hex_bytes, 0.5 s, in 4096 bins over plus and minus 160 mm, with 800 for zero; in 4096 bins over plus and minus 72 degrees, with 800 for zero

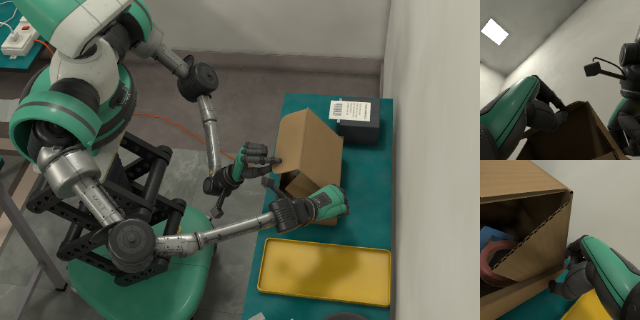R 125 1163 849, 23 93 30, 82 -35 46, 24, tips 15 20 124, 15 74 125, 6 44 74, -10 40 66, -21 40 59. L -5 1063 921, 97 -19 -17, 19 98 -4, 0, tips 15 -39 124, 16 -53 126, 6 -45 62, -10 -43 56, -22 -42 51. Base. Camera 1236, -7 75 66, 100 9 0

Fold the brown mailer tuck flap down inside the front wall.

800800800800800800C9F8008008007FE7F680C8008008008008008008008008007FF94F83E64C7FD7F6FDA7EF8868157E674082B800800800800800800800800800800800800
